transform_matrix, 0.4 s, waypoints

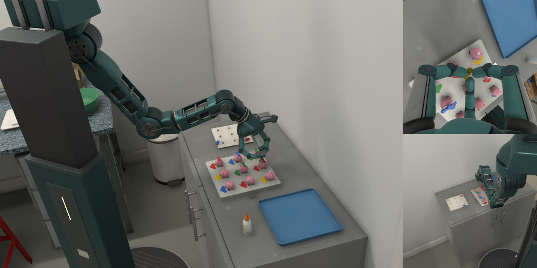R 286 -483 78, -22 -39 -89, -94 31 10, 11, tips 0 -15 136, 12 7 136, -12 7 136. Base. Camera -816 -923 943, 72 44 -53, 46 -88 -11
matrix: -0.241 -0.945 -0.222 0.286 -0.866 0.313 -0.390 -0.483 0.438 0.098 -0.894 0.078; gripper: 0.011; thumb: 0.000 -0.015 0.136; index: 0.012 0.007 0.136; middle: -0.012 0.007 0.136
base: 0.000 0.000 0.000

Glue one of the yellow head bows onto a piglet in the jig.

matrix: -0.725 -0.688 -0.035 0.261 -0.685 0.726 -0.063 -0.516 0.068 -0.022 -0.997 0.069; gripper: 0.009; thumb: 0.000 -0.014 0.135; index: 0.011 0.005 0.135; middle: -0.012 0.005 0.135
